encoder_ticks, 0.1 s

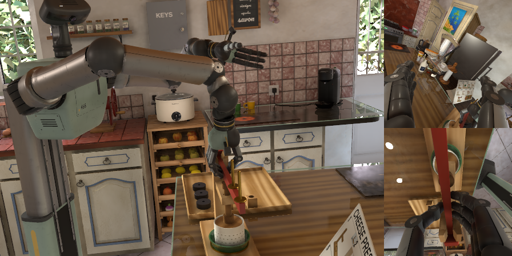R joints 112 21 -126 70 -63 41 -59, 639 -155 250, -9 22 -97, -94 -35 0, 8, tips 0 -14 145, 23 12 146, 0 12 146, -23 12 147. L joints 66 54 -41 115 -36 -24 -153, 694 148 564, 85 -51 -7, -44 -79 44, 126, tips 0 76 145, 23 -74 147, 0 -74 147, -23 -74 147. Torso joints 910. Base. Camera 846 -1232 675, -26 93 -26, 97 25 -7
3320,2287,617,2842,1335,2510,1381,8,0,-14,145,23,12,146,0,12,146,-23,12,147,2799,2667,1586,3356,1638,1778,304,126,0,76,145,23,-74,147,0,-74,147,-23,-74,147,910,0,0,2048

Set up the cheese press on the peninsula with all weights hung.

3321,2287,617,2843,1335,2508,1382,0,0,3,137,23,6,144,0,-2,140,-23,6,145,2799,2667,1586,3357,1638,1778,304,126,0,76,145,23,-74,147,0,-74,147,-23,-74,147,911,0,0,2048
